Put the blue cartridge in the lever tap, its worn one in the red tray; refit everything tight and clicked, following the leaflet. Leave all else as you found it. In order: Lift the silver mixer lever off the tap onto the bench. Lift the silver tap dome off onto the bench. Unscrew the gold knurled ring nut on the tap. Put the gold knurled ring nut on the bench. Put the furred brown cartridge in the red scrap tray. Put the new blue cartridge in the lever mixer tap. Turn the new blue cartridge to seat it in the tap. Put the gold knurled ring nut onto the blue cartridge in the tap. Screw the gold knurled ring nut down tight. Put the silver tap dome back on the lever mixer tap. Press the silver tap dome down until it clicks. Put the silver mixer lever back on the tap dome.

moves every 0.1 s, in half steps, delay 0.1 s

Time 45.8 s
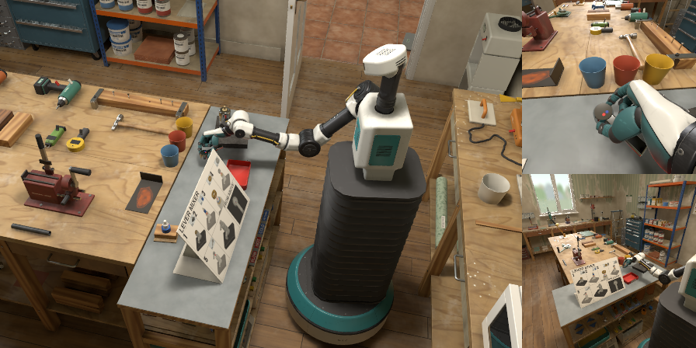C546 R449894646468581450417502556018t519524624i519569625m506545562r490543556l478542551e563871640

R500534493
R501532497
R502530499
R502518499
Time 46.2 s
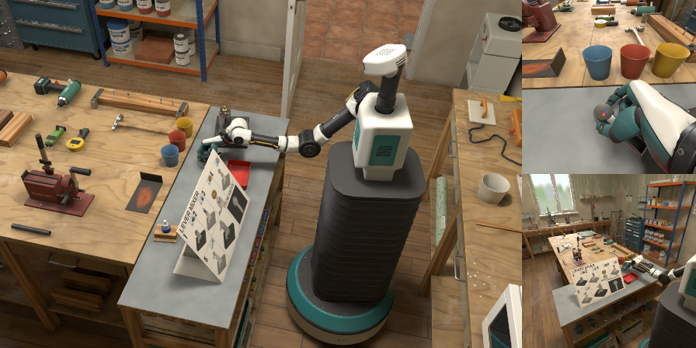C546 R448903644469581449416502554018t519524624i519569625m506545562r490543556l478542551e563871640

hold
hold
Rt502525492i500474490
R502498499t500509498i499491498
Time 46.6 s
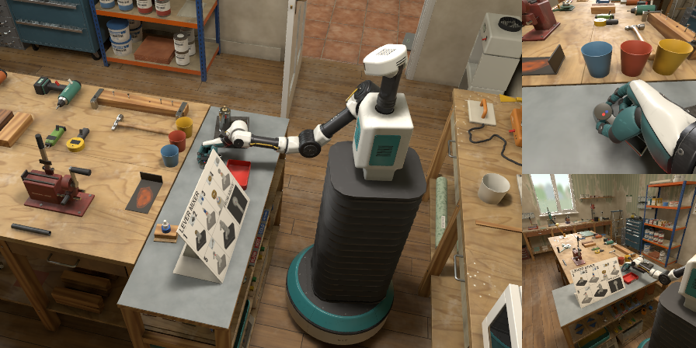C546 R448905644469581450416502554018t519524624i519569625m506545562r490543556l478542551e563871640

Rt500499500i501501500
Rt500497500i501503500
R503498498t500496500i501505500
R503492498t498490500i499511500m500499505r500498504l500500503
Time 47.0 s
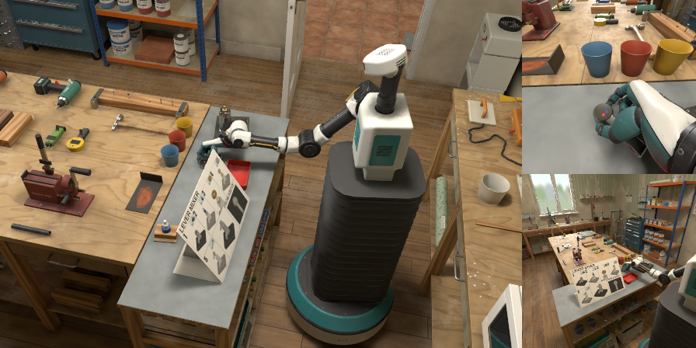C546 R448905644469581450416502554022t519521624i519572625m506545562r490543556l478542551e563871640

R503472498t497492500i498513500m500498507l500499503
R501448502t497495500i497509500m500498507r500498506l501498506
R503428515499508503500t498490500i498510500m500500506l500499503
R506420532499516503500i498506500m500500505r500500504l500500503
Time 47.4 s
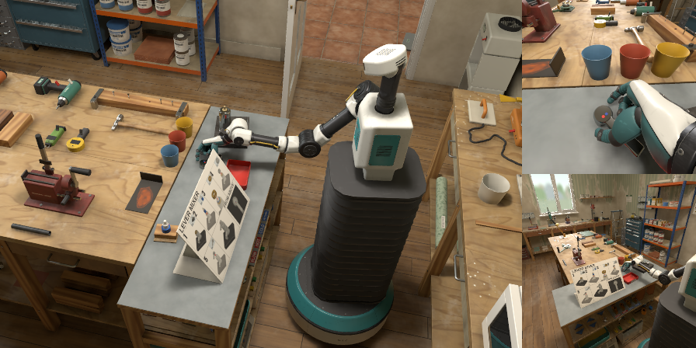C546 R448901644469581450416502554036t517512624i517584625m506543569r490541560l478540555e563871640

R510414548499524503500t499494500i499503500r500500502l500500502
R510406563498530504500r500500502
R510404567498532504500r500500502
R510404567498532504500l501500501
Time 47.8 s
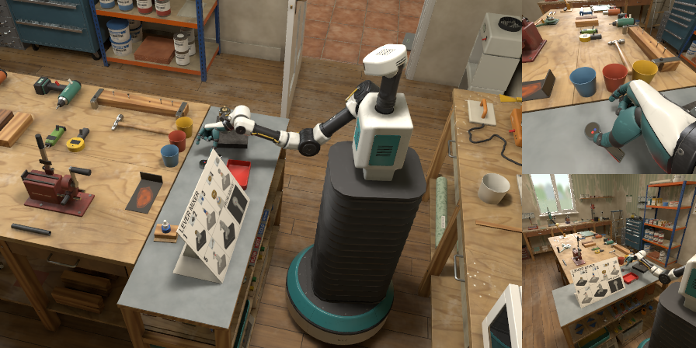C546 R449884654460579454426501567047t515504624i515590625m506543574r490541564l478540558e562870642

R512404566499534506500
R517410567499534506500
R530418576499538506500l500499501
R545436580498538504500
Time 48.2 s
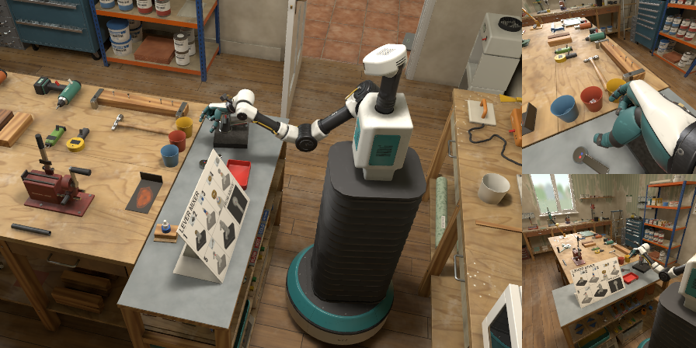C546 R451865669447577464443499582047t515504624i515590625m506543574r490541566l479540559e560868647

R562462581498540504500
R576486577498538504500
R583508570498536504500
R583516565500532504500
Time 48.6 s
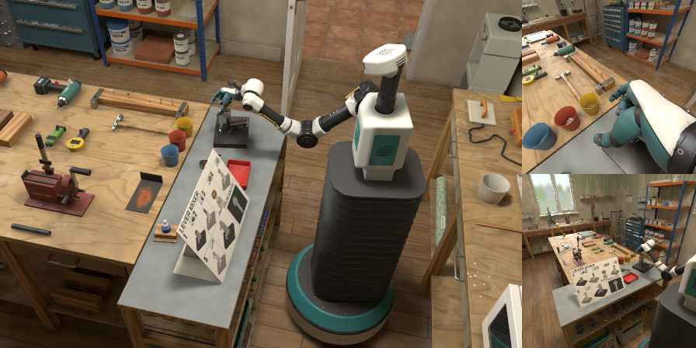C546 R462857686437575479468500595047t515504624i515590625m506543574r490541566l479539560e563870654

R569518551499524503500
R549514535499516503500
R525506517500510500500
hold
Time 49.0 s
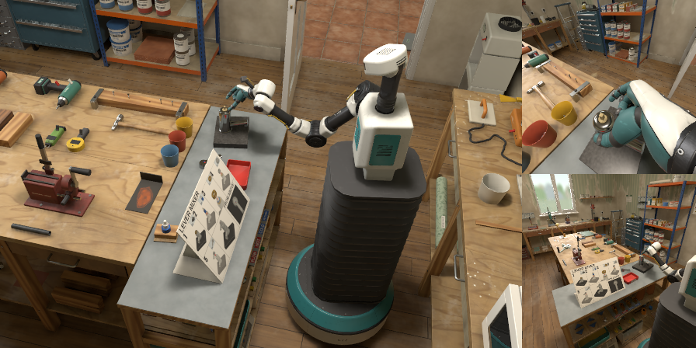C546 R476860697432572490485500599047t515504624i515590625m506543574r490541566l479539560e574876662

R501496497
hold
hold
R491516497
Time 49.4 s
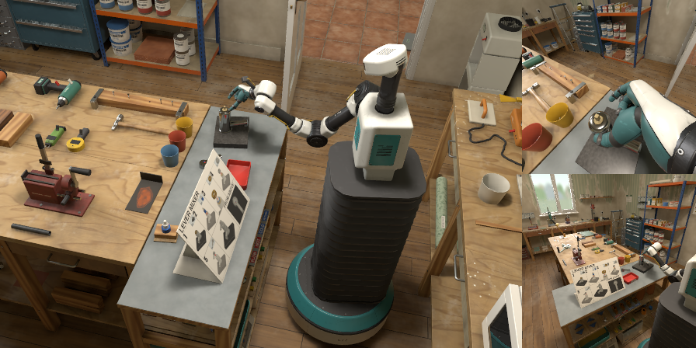C546 R477861698432573491487500599047t515504624i515590625m506543574r490541566l479539560e575876662

R478538495
R472550494
R478544495499500503500t500506500i500495500
R487538494t500512500i500489500
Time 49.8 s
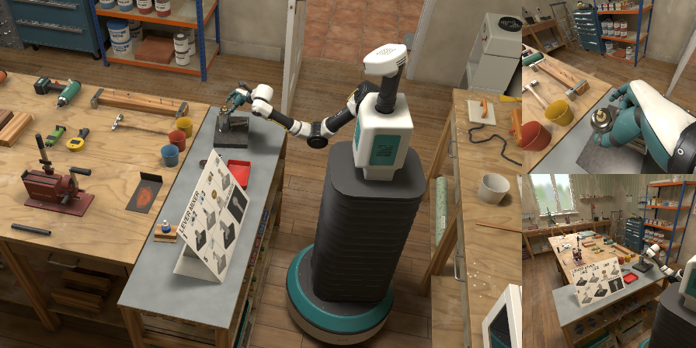C546 R473868698432573491487500599047t515504624i515590625m506543574r490541566l479539560e575877660

R495532496t500511500i500489500
R498518497t500510500i500489500
R501506497t500498500i500499500
Rt500512498i501486498m500500499r500500499l500501498
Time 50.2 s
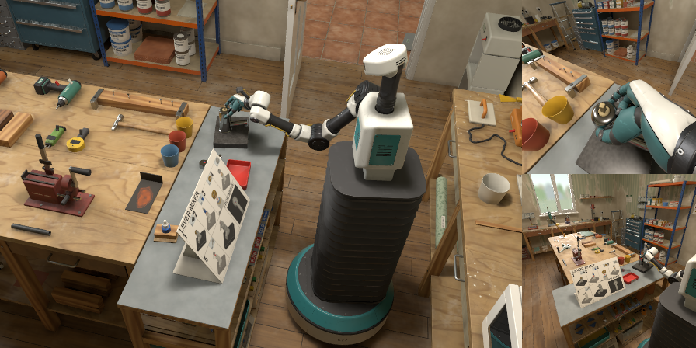C546 R471874697431572491487500599033t515514625i515580626m506543574r490541566l479539560e576878659

Rt501527494i503472493m500500497r500500497l501500497
Rt502537490i504463489l501500497
R501494497m500500497r500500497l501501497
R502490499t503539488i505461487m500500497r500500497l501500497
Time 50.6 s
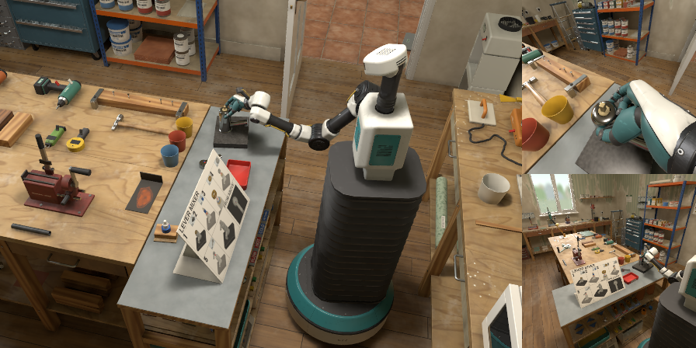C546 R471875697431572491487500599031t515515624i515579625m506543571r490541563l479539557e576878659

R502486499m500500497r500500497l500500498
R503484498m500500497r500500497l500500498
R503482498
R503480498m500500497r500501497l500501498
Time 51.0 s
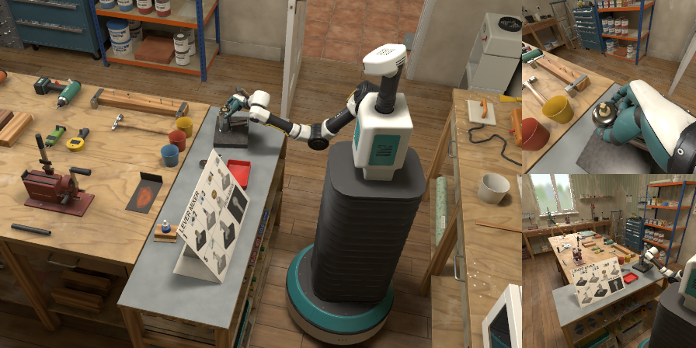C546 R471874697432573491487501599030t514515624i514578625m506543568r490540560l479540554e576878659

R503488498
R502492499m500500497l500501498
R502492499m500501498r499501499l500501499
R502490499
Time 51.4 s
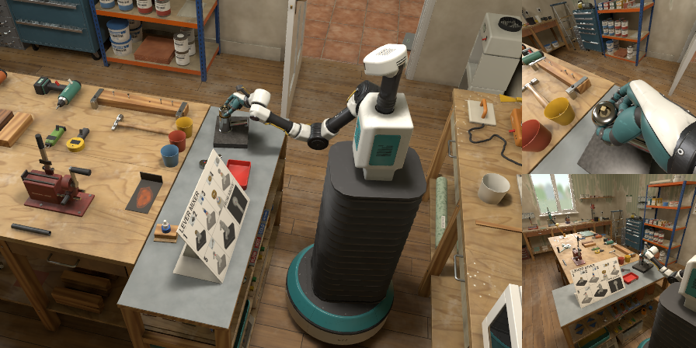C546 R471871698431572491487500599030t515516624i514579625m506543564r490541557l478541552e575877659

R502488496
R502488496m500501499r500501499
R502478496
R502460499
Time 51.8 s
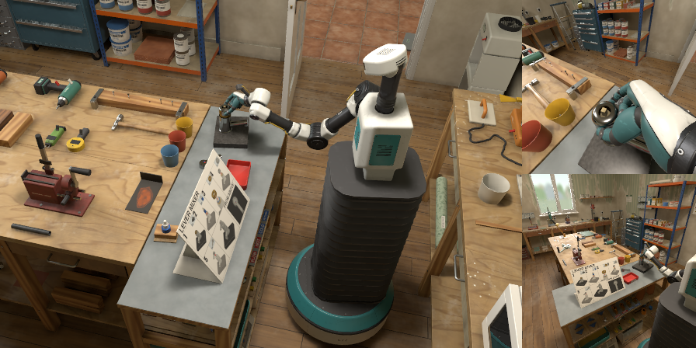C546 R471870697432572491487500599031t515516624i514579625m506545563r490542556l478541551e574877659

R502446499
R502446499
R501458497
R503478498
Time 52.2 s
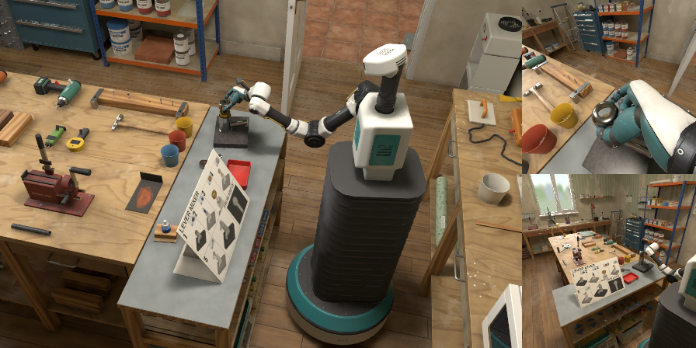C546 R471862698431572491487500599031t515516624i514579625m506545562r490543556l478541551e571874660

hold
hold
hold
R524494508500504500500
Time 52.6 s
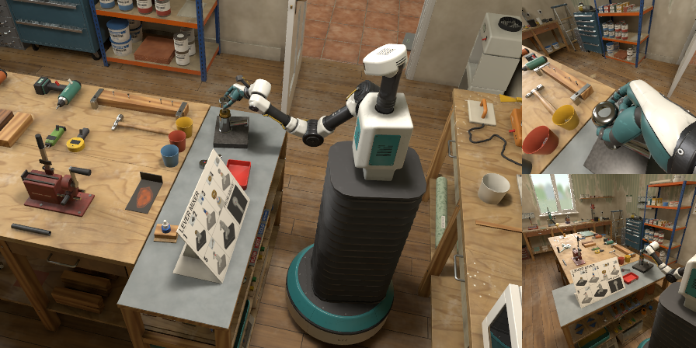C546 R471859698432572491487500599031t515516624i514579625m506545562r490543556l478541551e570874660

R551492520501506502500
R579490530501510502500
R594492535501514502500
R599502536501516502500
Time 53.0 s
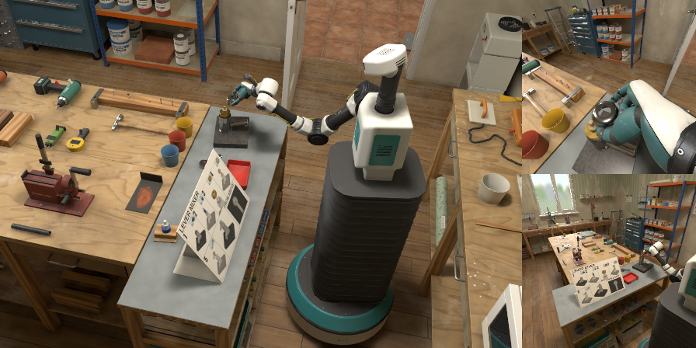C546 R482859702431572495492500600031t515516624i514579625m506545562r490543556l478541551e576876665

R598518530502518503500
R586546516502518503500
R572570501500520504500
R553588490499518503500t502538488
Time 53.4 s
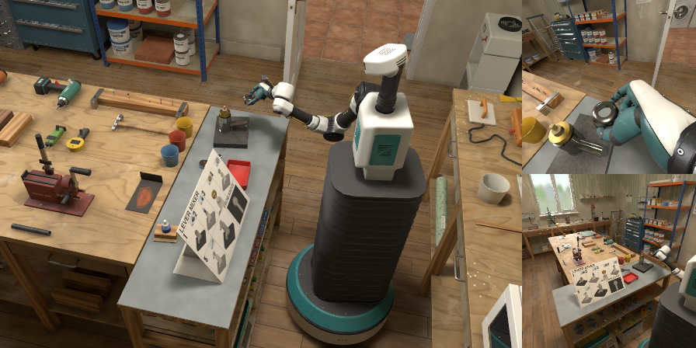C546 R501865708429570504505499600031t515516624i514579625m506545562r490543556l478541551e595880675

R539598482501516502500
R529600479501516502500
R526598478501514502500
R521582481501512502500
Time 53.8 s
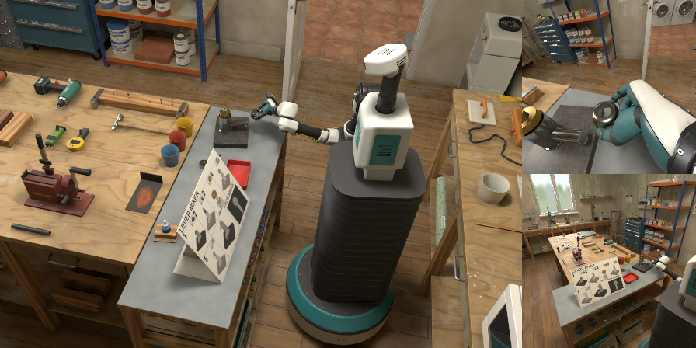C546 R508885705429569513517499599031t514516624i514579625m506545562r490543556l478541551e609887666

R515566486501508502500
R509550492
R504542495
R501536497
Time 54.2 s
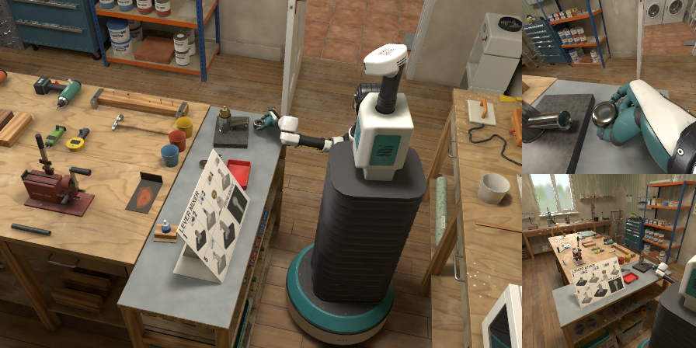C546 R511898703429568517521498598031t514516624i514579625m506545562r490543556l478541551e615889658

R501532497
R501520497
hold
hold
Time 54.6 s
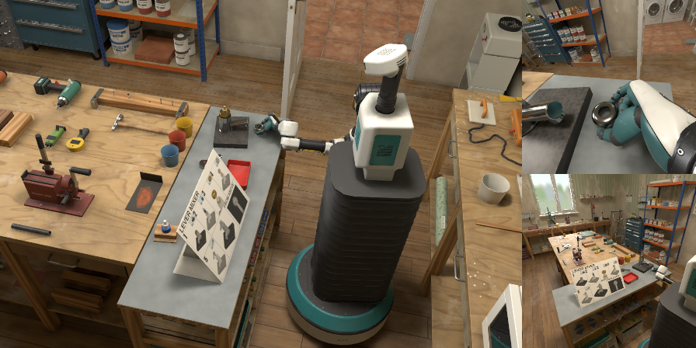C546 R511904703429568517521498598031t514516624i514579625m506545562r490543556l478541551e617890657

Rt502530493i504470493
R499496498t500510499i501489499
Rt500499500i500501500
Rt500497500i500503500
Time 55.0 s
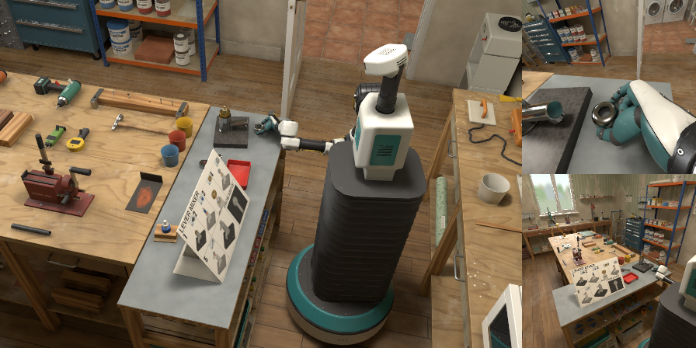C546 R511904703429568517521499598033t514515625i514579625m506545562r490543556l478541551e617889657

Rt500496500i500505500
R501492497t500488499i501511500m500499505r500500503l500499502
R501472497t500491500i501507500m500498507r500499504l501498505
R502452499t501496500i501502500m500499508r500498507l500499504
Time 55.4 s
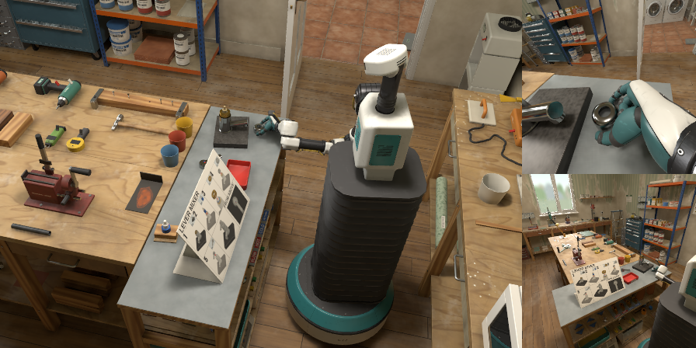C546 R511903703429568517521498598045t514506624i514589625m506544565r490542558l478541552e617890657

R499442498i500498500m500500506r500499504
R499450498t500502500m500500504r500501503l500500502
R499468498i500499500m500500503r500500502
Rt500501500r500500502
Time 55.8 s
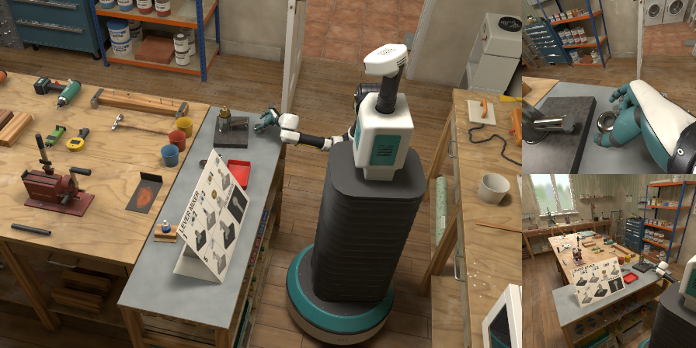C546 R511893703429568517521499598046t515505624i515588625m506543573r490542563l478540557e615889658

Rl501500502
Rr500499501
Rr500499501
Rr500499501l500499501
hold
hold
R499498498
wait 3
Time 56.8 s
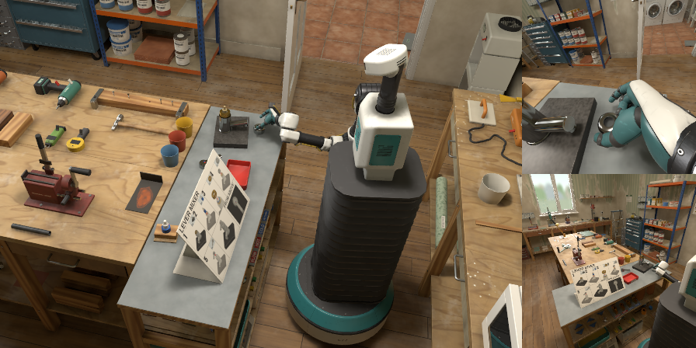C546 R511893703429568517521498598045t515505624i515588625m506543574r490540566l478539560e614889658

Ri501501500m500500501
Rt500496501i502505501m499501512
Rt500490500i505512500m499514534
Rt500486499i506512500m499544546
Rt500487498i506511498m501557534
Rm501544514
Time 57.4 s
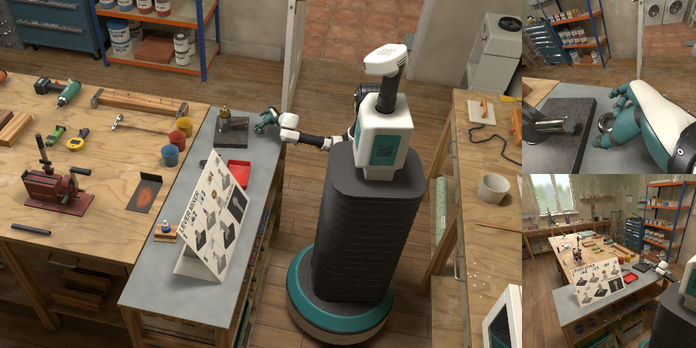C546 R511893703429568517521498598069t515496625i520600626m505559612r490540566l478539560e614889658

Rm501523501
hold
hold
R488472496498502489500t500512502i501491500m500488500
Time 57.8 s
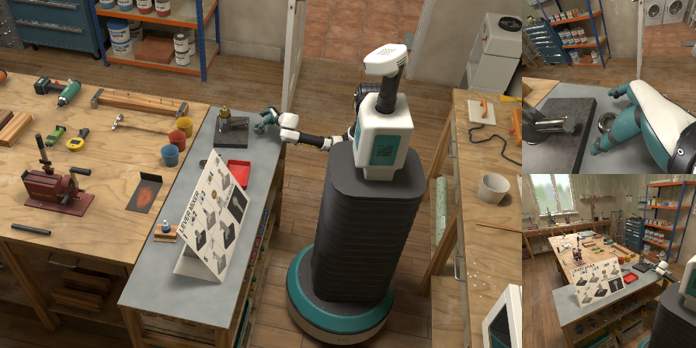C546 R511893703429568517521498598096t515488623i523601626m506606625r490540566l478539560e614889658

R472446494495502477500
R452420493493500467500t500514500i500492499m500488500
R440414491490500459500t500502500i500503499m500499500
R426412488490502454500t500509501i500497501m500494500r500500499l501501499
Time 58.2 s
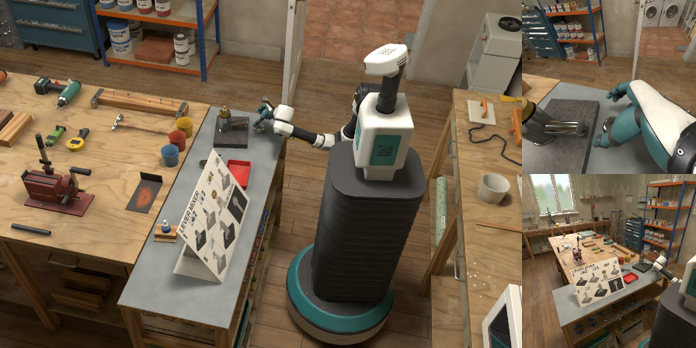C546 R507885702438577515522499598077t515501625i524592626m506593625r490540566l478539560e600887658

R418422487488502453500t500504500i500495500m500495500r500501500l501500500
R415436486490500454500t500501500i500497500
R413446487490500459500t500499499i500499499r500500501
R420456487492500465500t500507500i500497500m500495500r500500499
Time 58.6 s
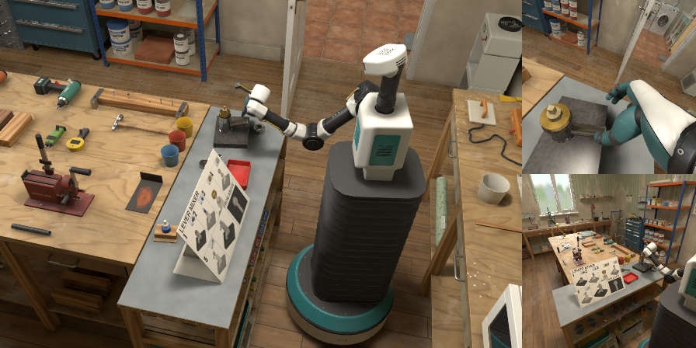C546 R491870700466594508522500597067t515506625i524589626m506588625r490541566l479539559e565872654

R431464490493500471500t501521498i499490500m500489498r500500497l500500498
R439468490495500474500t500505500i500496500m500498500r500500499l500501500
R443472489496500476500t500492500i500503500m500506501r500500501l500500501
R449476490496500479500t499487500
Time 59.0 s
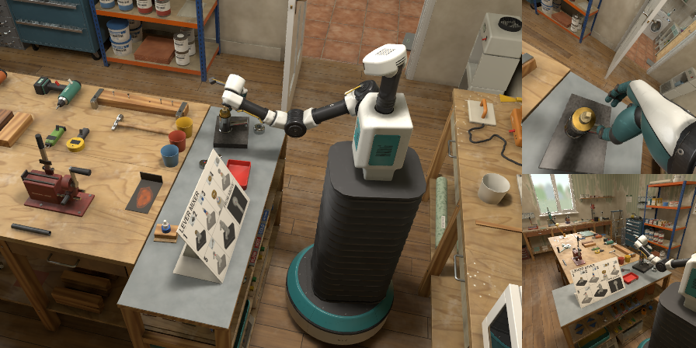C546 R477864699489599503523500597048t516519624i523582626m506580624r490540564l479539558e546850652

R465482494497500485500
R485488495498500494500
hold
hold
